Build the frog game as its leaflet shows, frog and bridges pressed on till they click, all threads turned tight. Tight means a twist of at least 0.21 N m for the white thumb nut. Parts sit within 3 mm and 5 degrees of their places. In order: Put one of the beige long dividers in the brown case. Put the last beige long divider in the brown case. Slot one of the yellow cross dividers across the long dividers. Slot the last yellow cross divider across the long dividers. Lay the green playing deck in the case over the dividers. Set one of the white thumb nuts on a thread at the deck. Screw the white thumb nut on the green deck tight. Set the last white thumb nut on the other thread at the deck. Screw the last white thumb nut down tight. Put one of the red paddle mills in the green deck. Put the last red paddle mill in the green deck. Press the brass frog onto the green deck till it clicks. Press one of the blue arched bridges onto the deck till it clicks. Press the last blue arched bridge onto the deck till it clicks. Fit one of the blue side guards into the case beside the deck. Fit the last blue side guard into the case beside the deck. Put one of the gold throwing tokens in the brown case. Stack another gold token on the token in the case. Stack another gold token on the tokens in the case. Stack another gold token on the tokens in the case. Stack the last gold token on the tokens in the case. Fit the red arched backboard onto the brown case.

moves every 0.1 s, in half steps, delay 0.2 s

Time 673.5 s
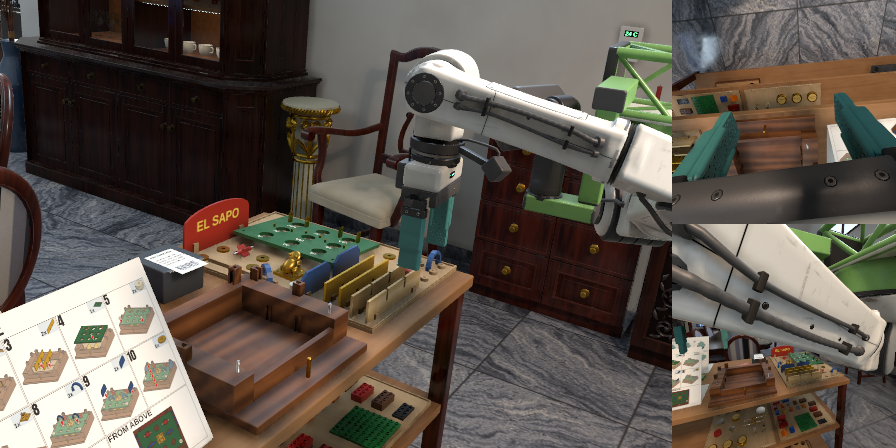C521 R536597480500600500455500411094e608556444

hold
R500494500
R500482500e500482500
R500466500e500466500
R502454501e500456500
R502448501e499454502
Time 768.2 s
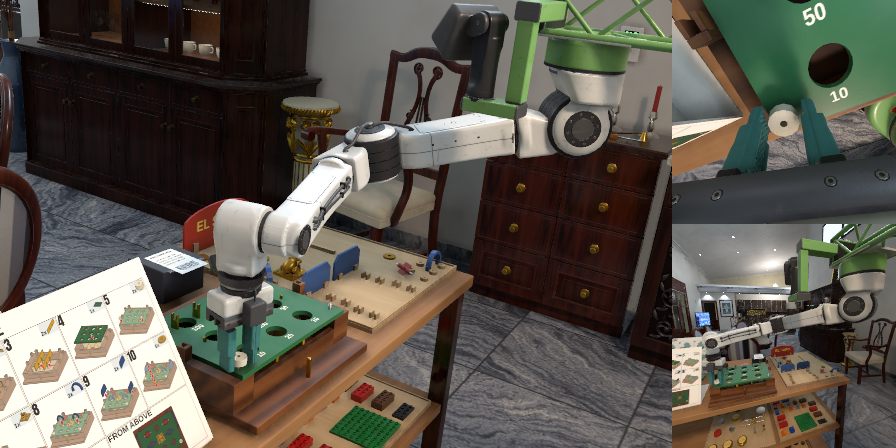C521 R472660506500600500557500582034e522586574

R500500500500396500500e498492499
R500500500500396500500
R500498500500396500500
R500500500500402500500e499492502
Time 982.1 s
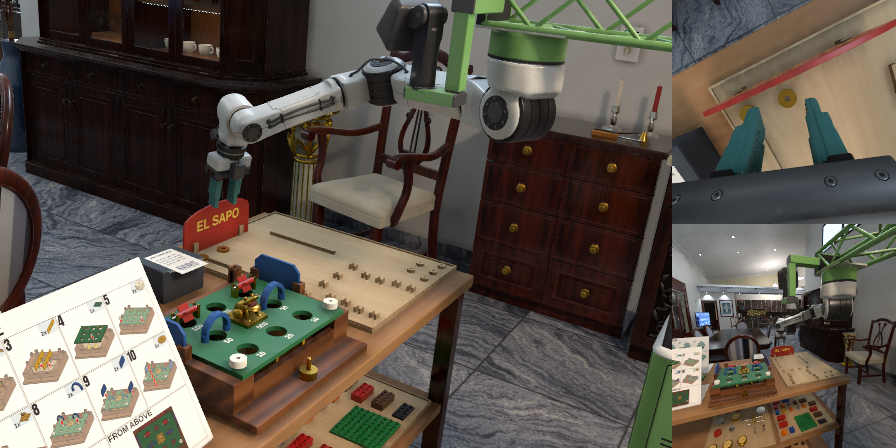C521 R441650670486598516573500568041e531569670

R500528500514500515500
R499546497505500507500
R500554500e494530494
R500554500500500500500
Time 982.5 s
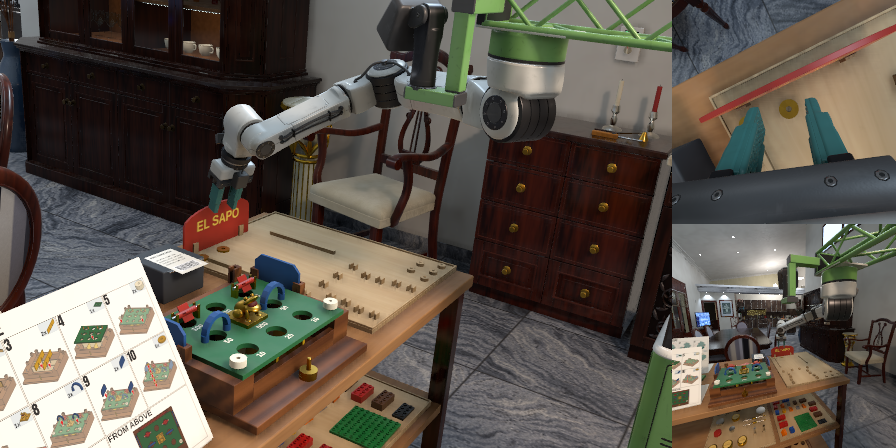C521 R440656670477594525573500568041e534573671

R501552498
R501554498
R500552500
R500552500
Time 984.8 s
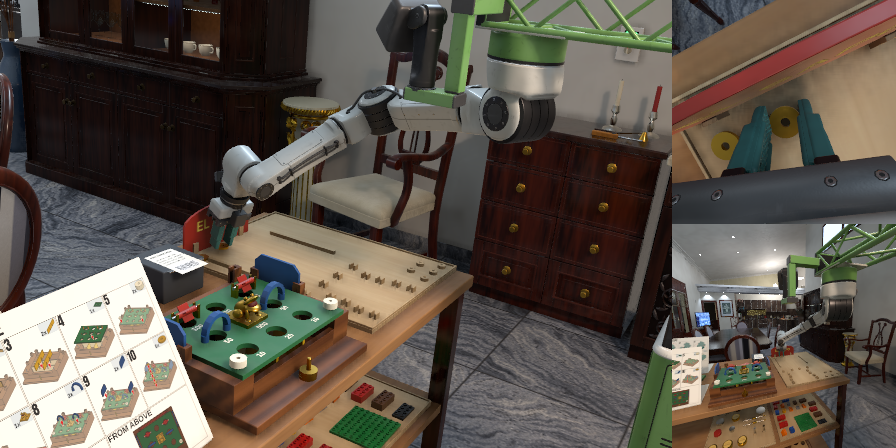C521 R440672668476594525573500568028e532583668

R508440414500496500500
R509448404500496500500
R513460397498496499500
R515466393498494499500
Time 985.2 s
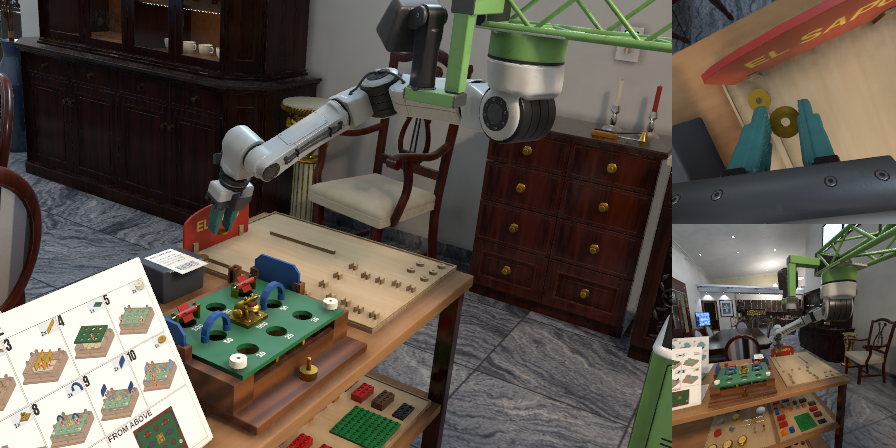C521 R442659651475594525572500570028e531574669

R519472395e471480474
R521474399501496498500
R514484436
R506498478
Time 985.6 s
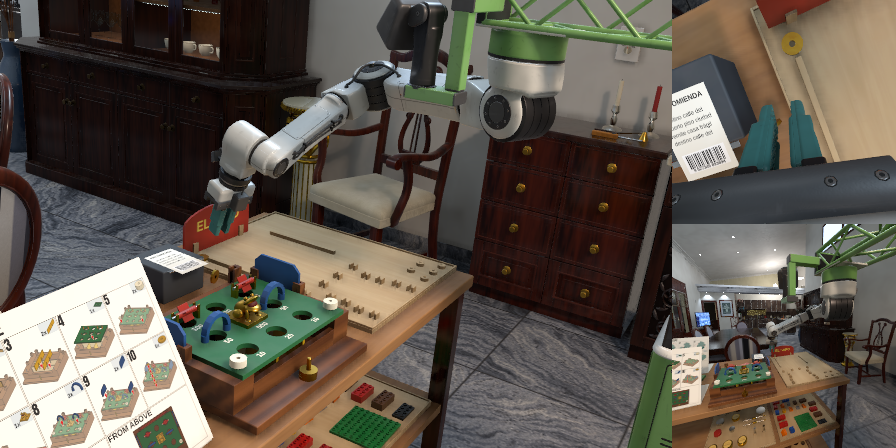C521 R445652629475594524569500572015e525570664

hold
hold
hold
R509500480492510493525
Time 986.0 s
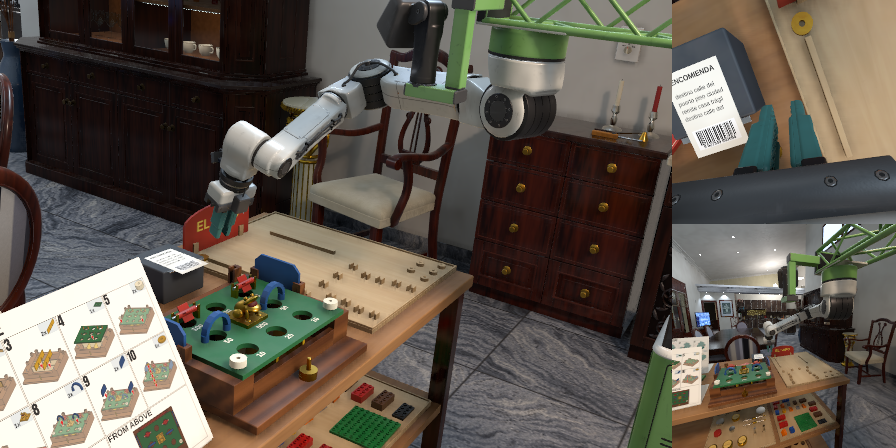C521 R445652626475594524569500572015e524570663

R518502460486518485500
R521502452482522483500
R521504455482524483500
R521514452481524485500
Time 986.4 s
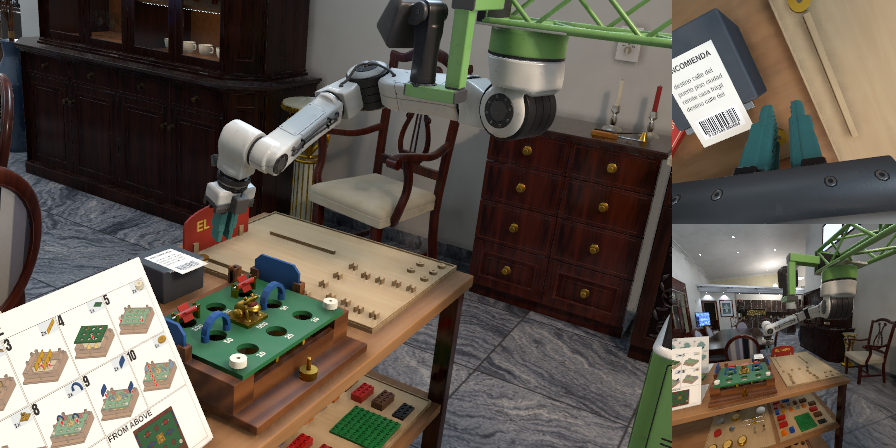C521 R448652619485597517576500565022e522572660

R520530454480522486500
R517554459484518488500e495538485
R513574469487514490500e493550480
R509582480491510495500e498552483
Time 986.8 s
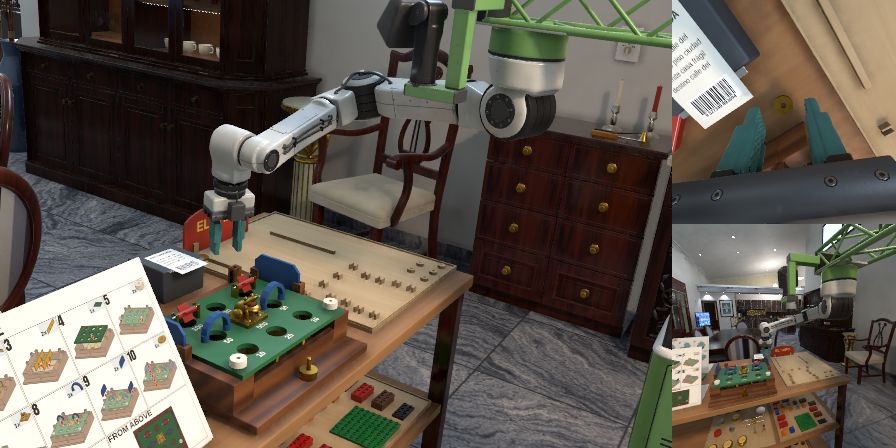C521 R452659609497600505586500551040e520578657

R504576489494506499500
R501558494
R501540498
R502520501500500500500
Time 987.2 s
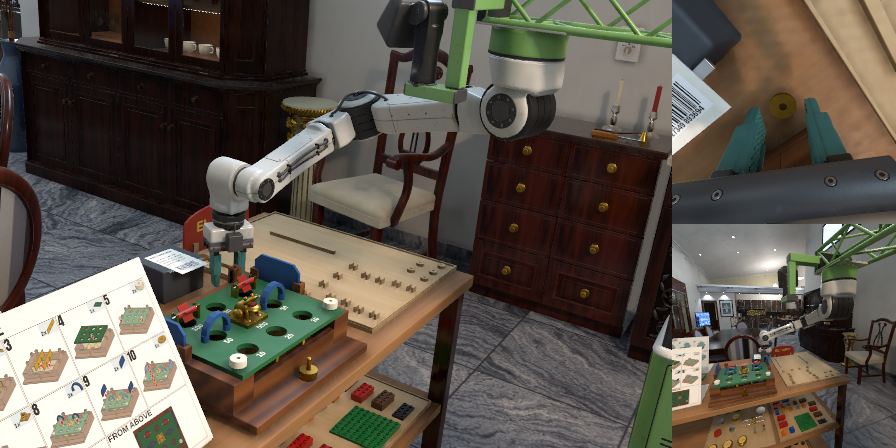C521 R453675606500600500588500547040e520589654

hold
hold
hold
R498508496
R497518494
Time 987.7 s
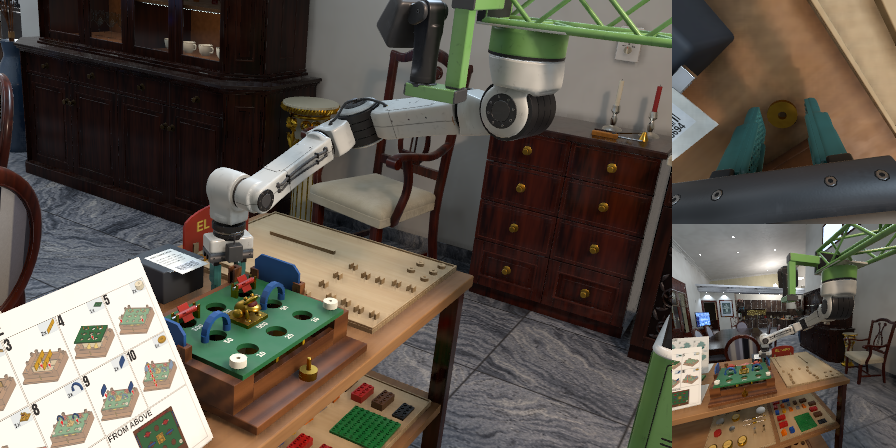C521 R453678606500600500588500547040e520590653

R499520495
R501514498
hold
hold
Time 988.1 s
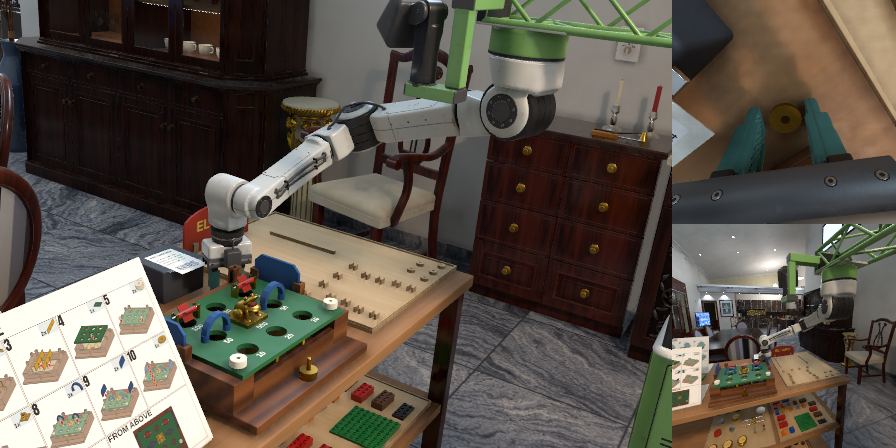C521 R453681606500600500588500547040e519593651

R498500499500500500475
hold
hold
hold
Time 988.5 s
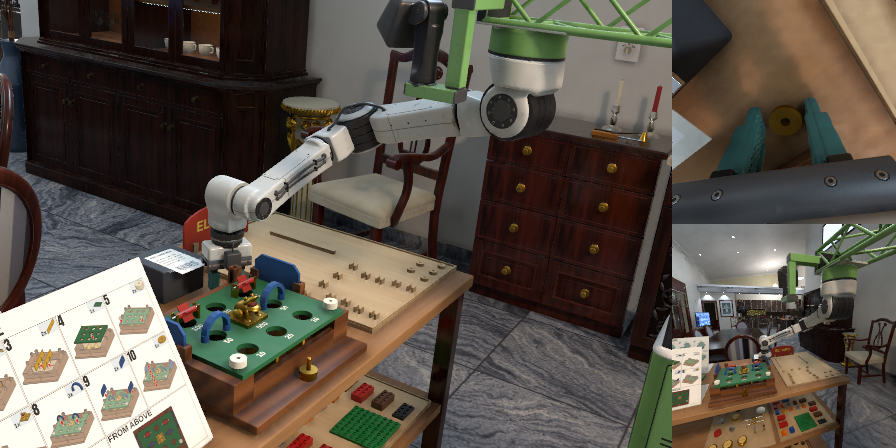C521 R453682605500600500588500547040e519593651

hold
R502498501
hold
hold
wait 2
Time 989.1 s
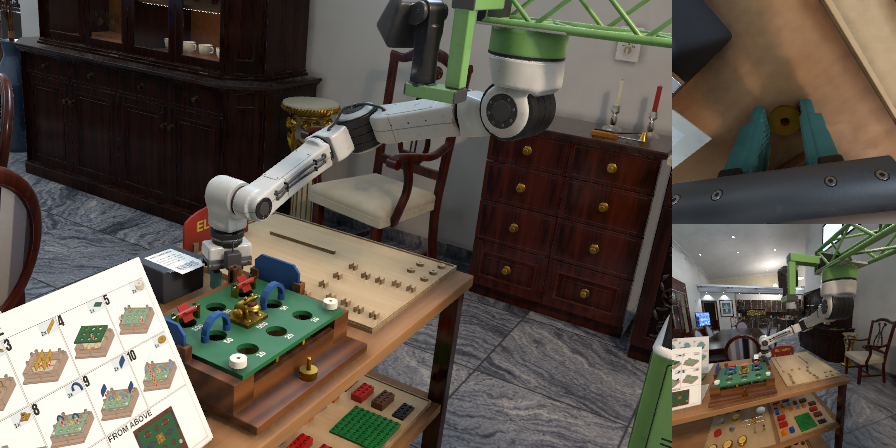C521 R453682606500600500588500547031e519593651

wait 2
R501472498
R501440498e498462515
R504414498e500444523
R508402493500498500500e502440524
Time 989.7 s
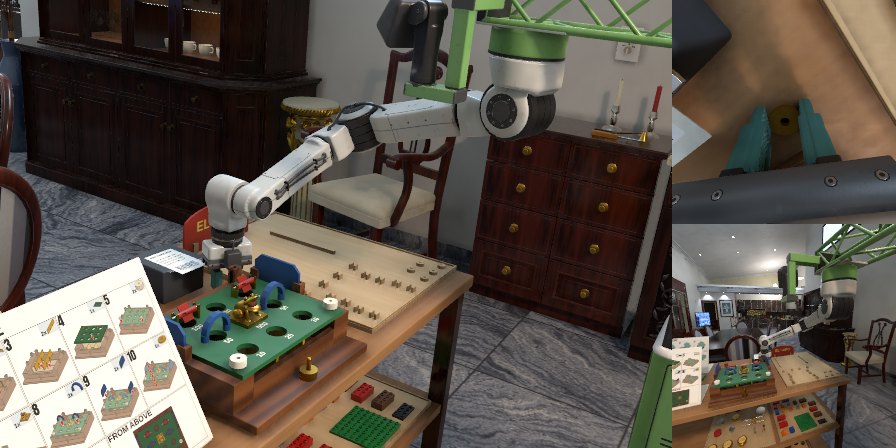C521 R453678605500600500588500547030e519589653

R516394488e502444520
R523394481498496499500e503442518
R533402471498492499500e504442516
R543412460501490498500
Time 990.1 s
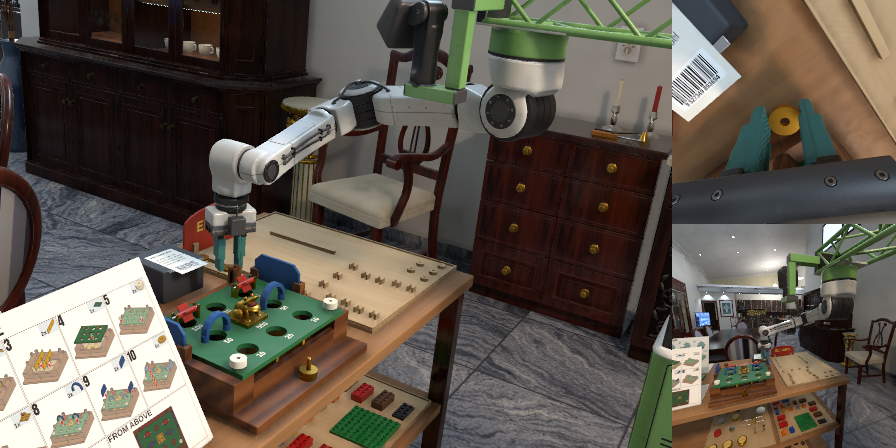C521 R455656603499600500588501548030e520576658

R556426447501488498500
R563446435501486498500
R569470424501484498500e485482482
R570490418498482499500e480494475
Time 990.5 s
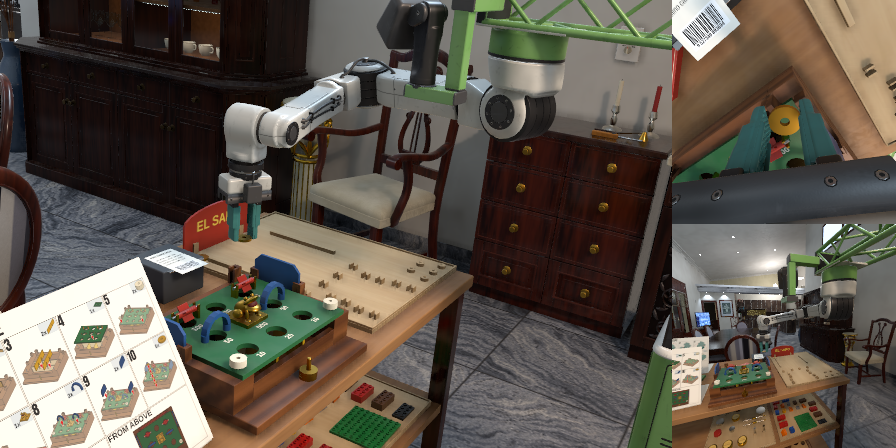C521 R465639593499600500584500555030e520568659

R568510414498482499500e475504467
R564522412500482500500
R558530411500482500500
R553534413500482500500
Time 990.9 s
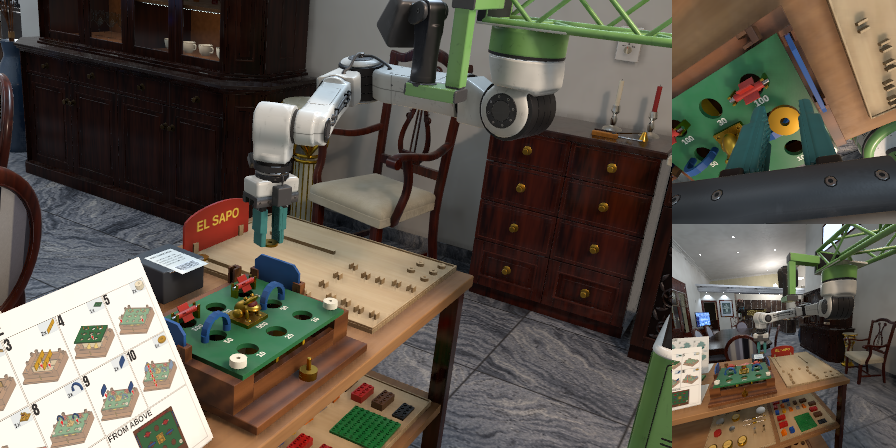C521 R479638575500600500576500565030e514568651

R547536410498482499500
R547534407498484499500e464524422
R541534404500484500500
R538534406500484500500
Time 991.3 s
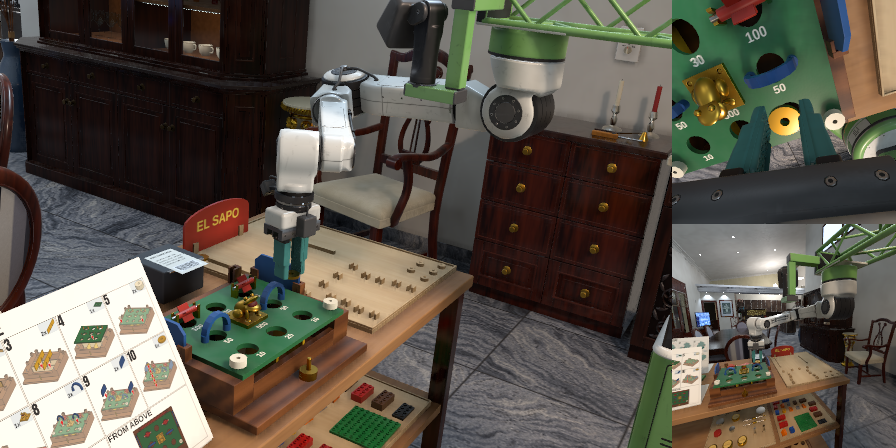C521 R490646555500600500566500575030e506574637

R531534410500484500500
R526536418500486500500
R518536441499490502500
R511532465497494501500
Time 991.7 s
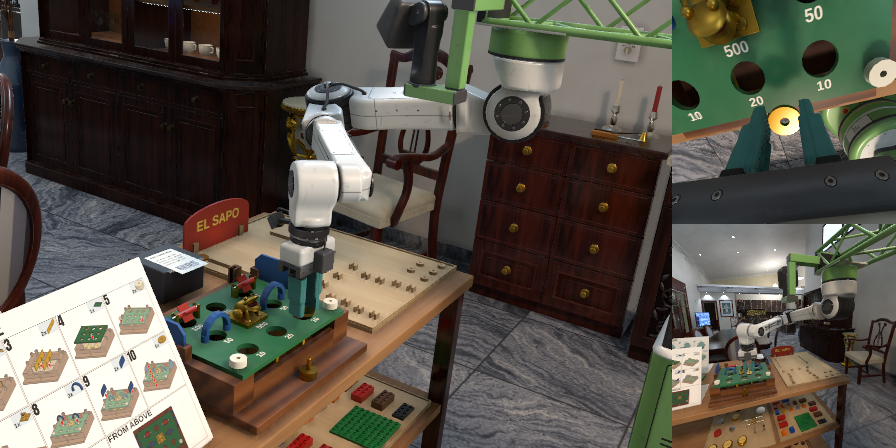C521 R497653535500600501557499582030e500581617

R504518484
hold
hold
hold
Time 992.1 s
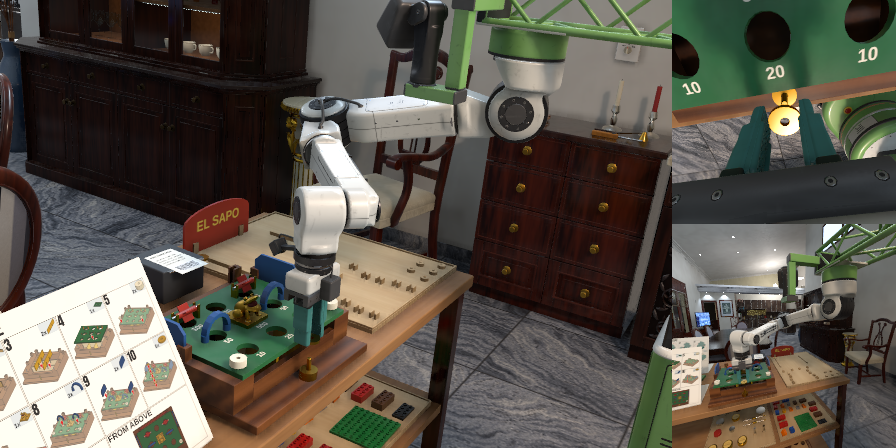C521 R499659528500600500554500584030e500584613

R499516502
R497532501
R500534500e502514492
R501524498
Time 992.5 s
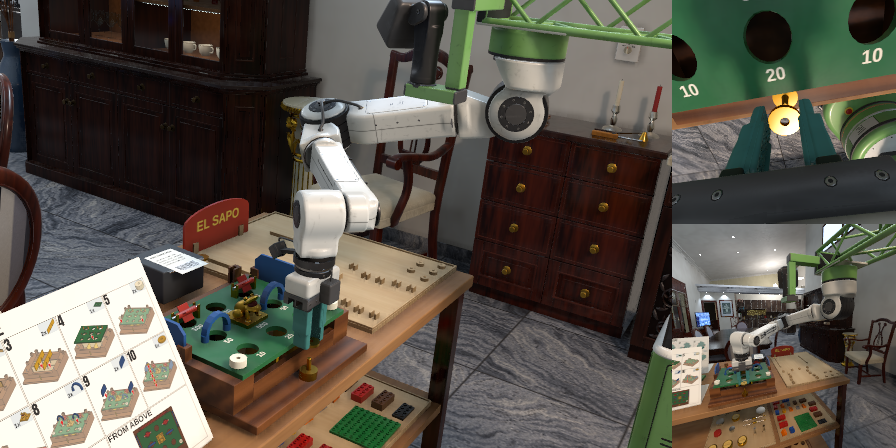C521 R499662529500600500554500584030e500586613

R500512500
hold
hold
hold
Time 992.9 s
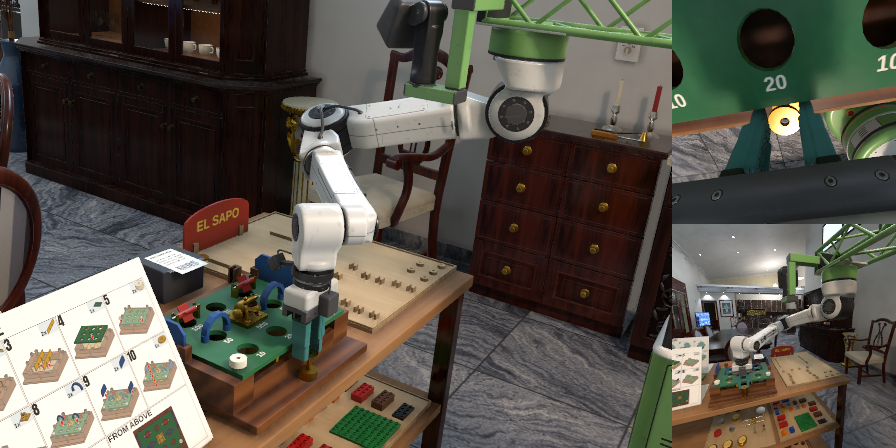C521 R499666528500600500554500584030e500588612

R500502500
R500506500
R500510500
R502512501
R502512501
R500510500
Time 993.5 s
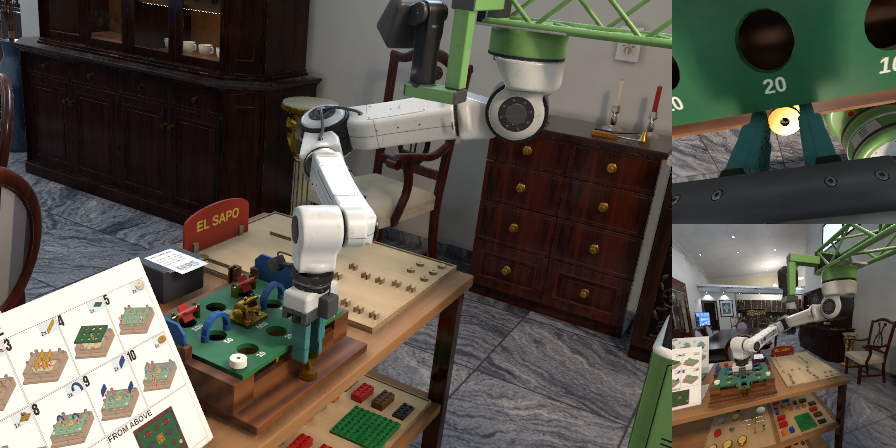C521 R499667529500600500554500584030e501589612

R500510500
R501510498
R500510500
R500510500
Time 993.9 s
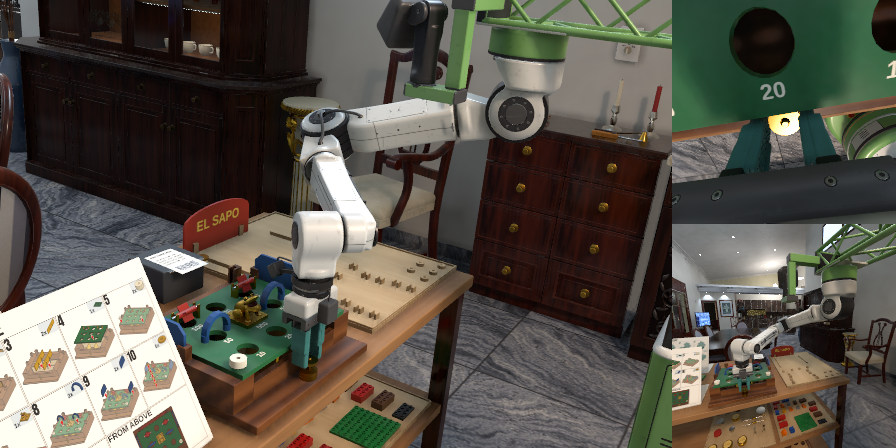C521 R499670529500600500554500584030e501590612

R500510500
R500510500
R500508500
hold
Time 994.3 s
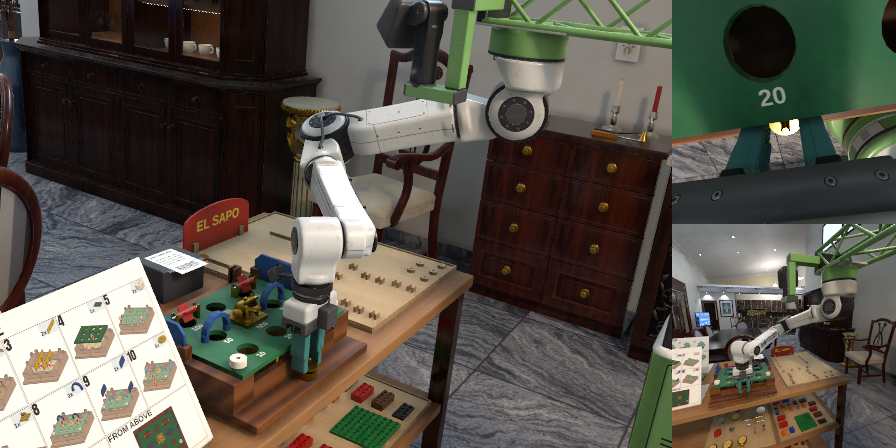C521 R499672528500600500554500584030e502592612

hold
hold
R500500500500500500510
R500500500500500500509
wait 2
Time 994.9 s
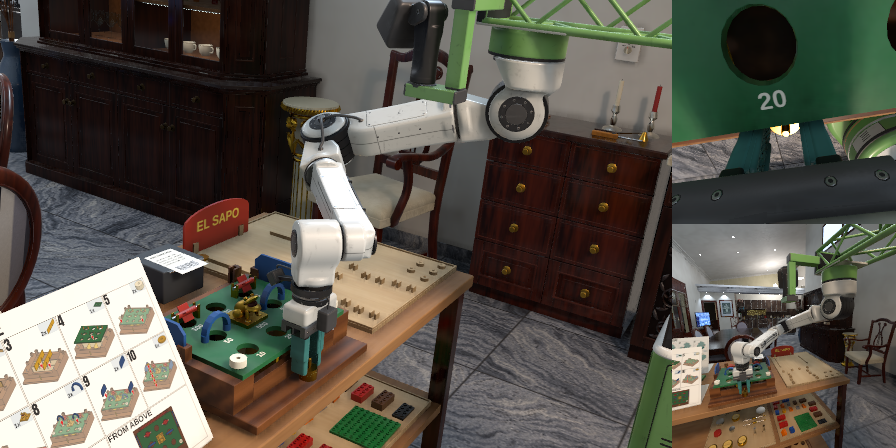C521 R499673529500600500554500584031e502592612

hold
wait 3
R502472501
R500442500
R497416501e488448505
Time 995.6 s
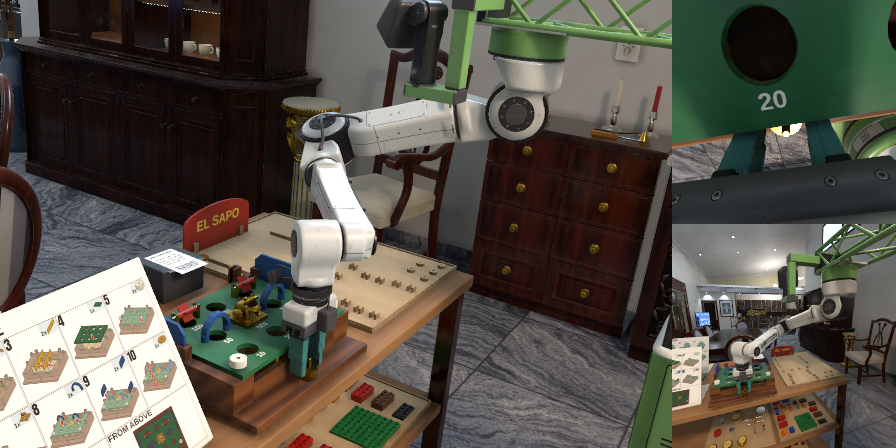C521 R499673529500600500554500584039e501591612

R494406506e489438512
R480410523502500501500
R464422542
R449442561502502501500
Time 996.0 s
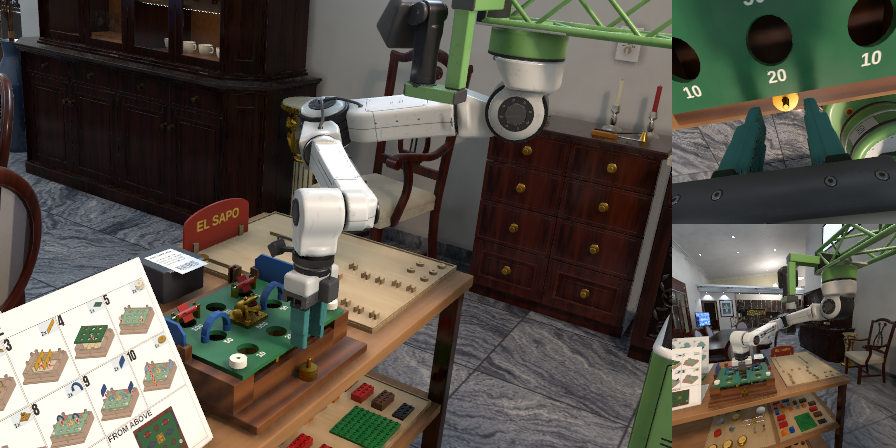C521 R498654530499600500554500584039e499579616

R439458574503502502500
R435474580e516468565
R433486584502502504500e520478565
R435494585e522486559
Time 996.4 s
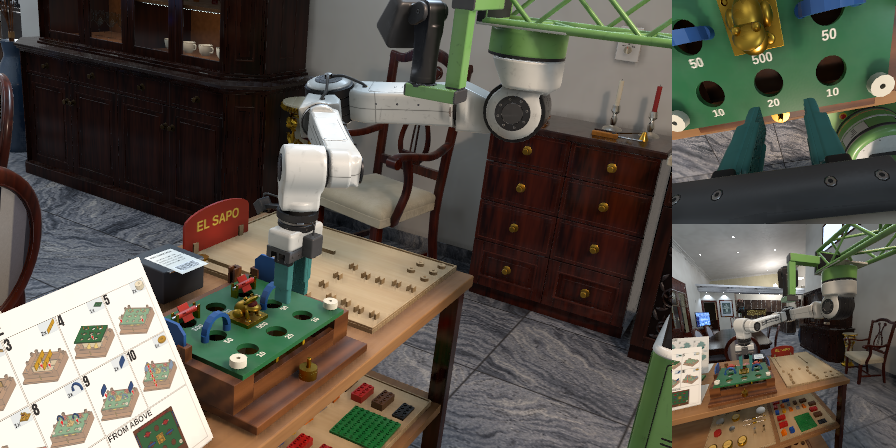C521 R486643544498600502554500584039e502571629

R437498586502502504500e524488558
R438504589502502504500e525494553
R439506590502502504500e525494549
R442510589502502504500e523496543
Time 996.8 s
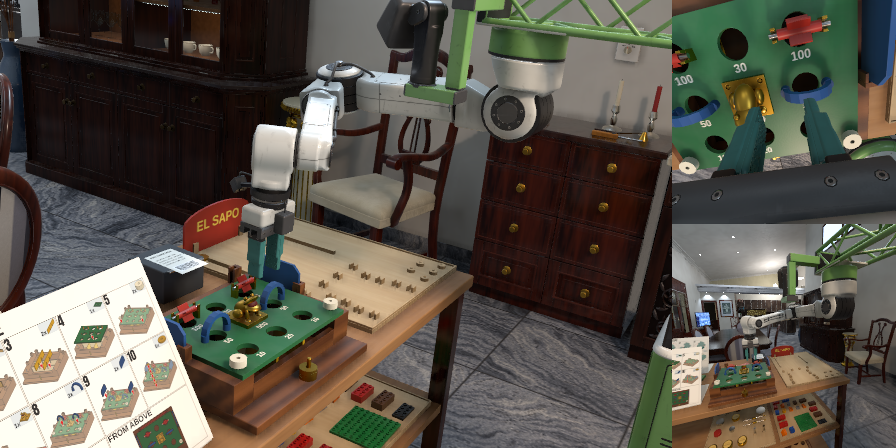C521 R473642563496600503556500583039e508569641

R444510590502502504500
R445514591502502504500
R447514592502502504500
R447516592502502504500e523504532
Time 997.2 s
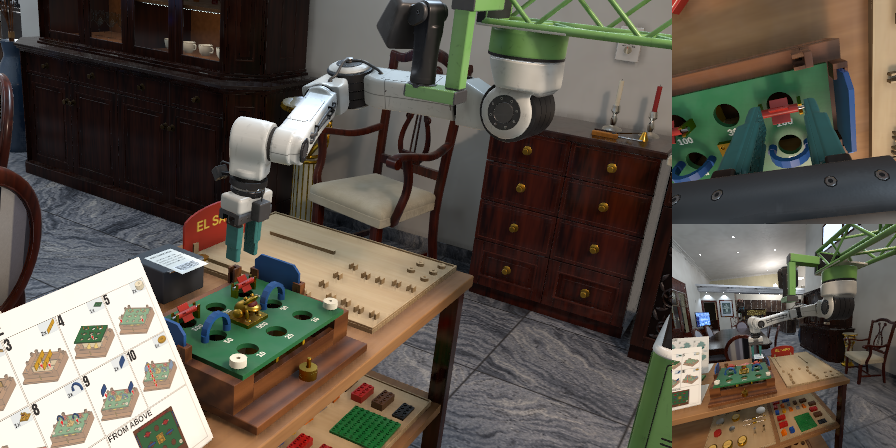C521 R461644583494600505557500582039e513569650

R449516593502502504500e521502528
R452516595502502504500e518504524
R454514596502502504500e516506521
R454512596502502504500e517506519
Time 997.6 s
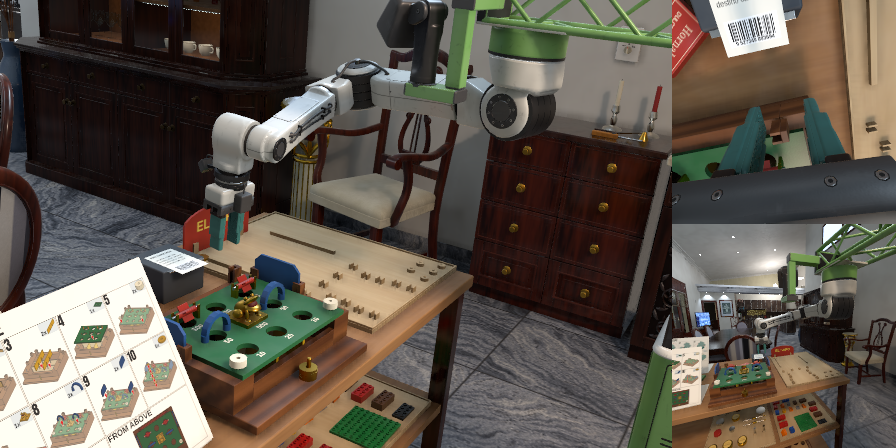C521 R450648603492599506558500582039e518571656

R457518595502502504500e513510514
R459518596502502504500e512512511
R459520596501500505500e507514508
R460526597502502504500
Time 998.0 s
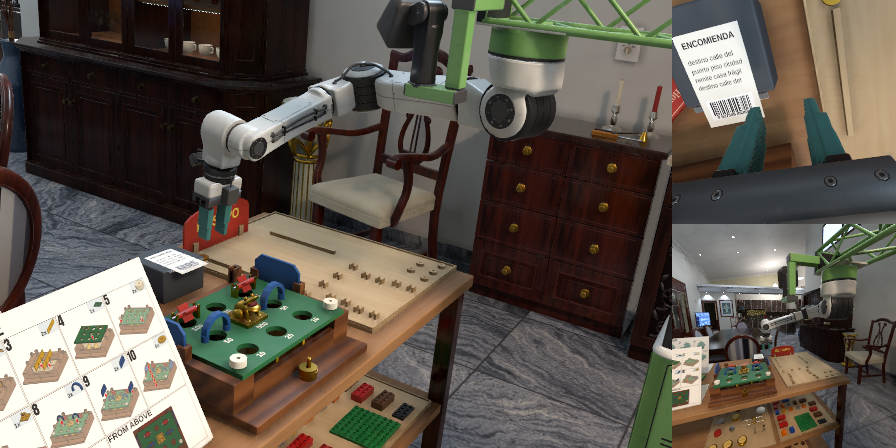C521 R441651625490599508559500581039e521572659

R464530595502502504500
R471538583502502504500
R476548569502502504500
R484546544
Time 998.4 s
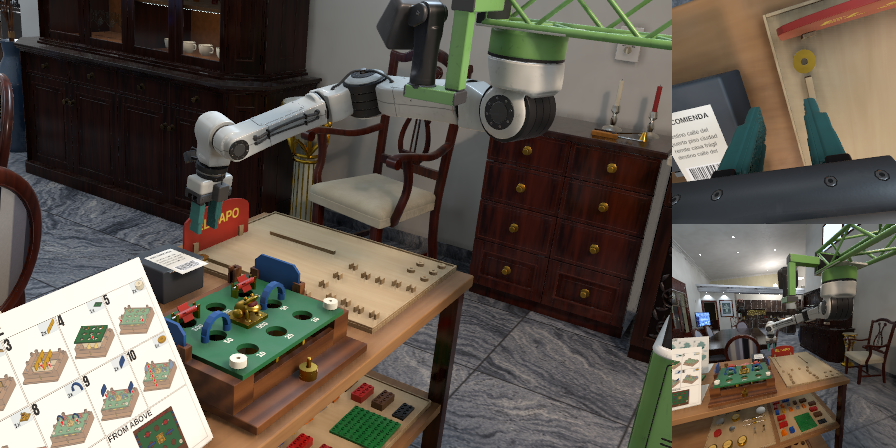C521 R433658645488599509560500580039e521578659

R492538523
R497524505
R500508500
R500498500502500501500
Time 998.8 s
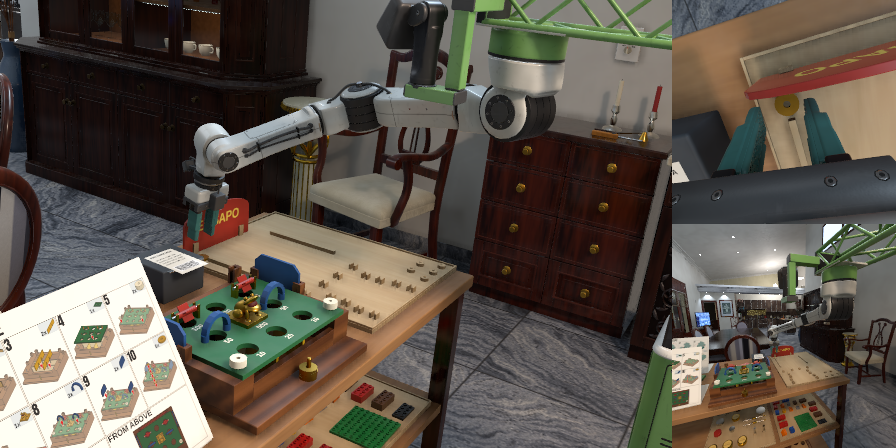C521 R430667654487599510560500580039e520584656

hold
R500502500
R501518498e497504494
R503534499
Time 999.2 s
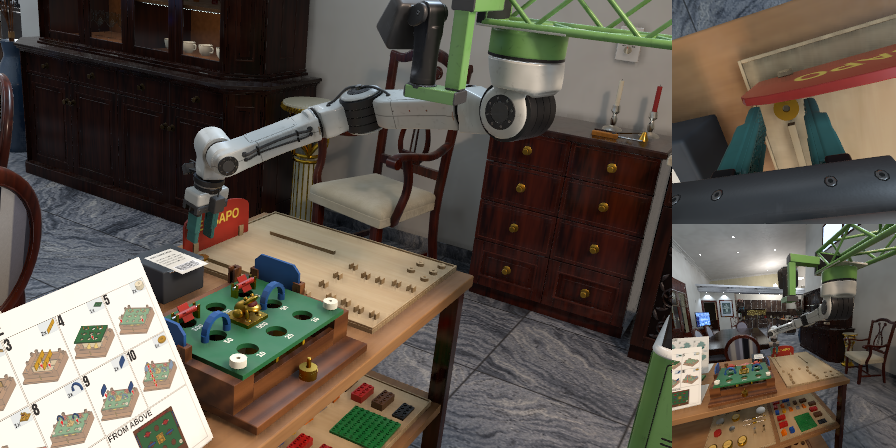C521 R430667654486598511560500580039e520584656

R502540501
R500538500
R498532499
R500522500
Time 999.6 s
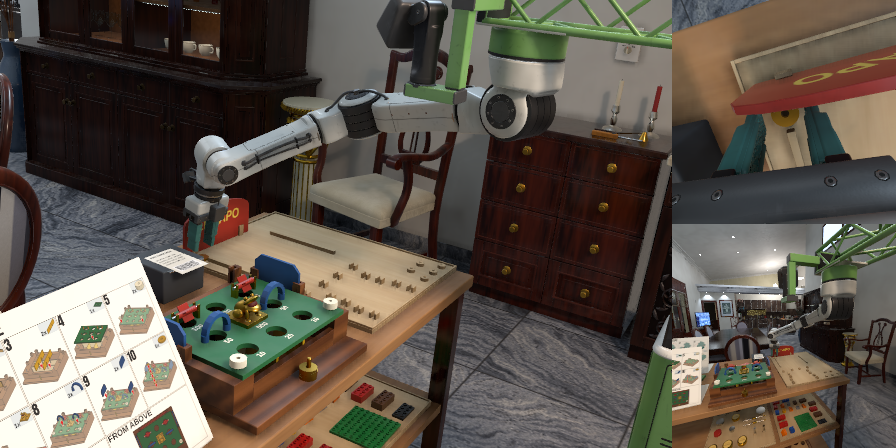C521 R431674654486598511560499580039e519588654

R502512501
hold
hold
R500498500500500500477
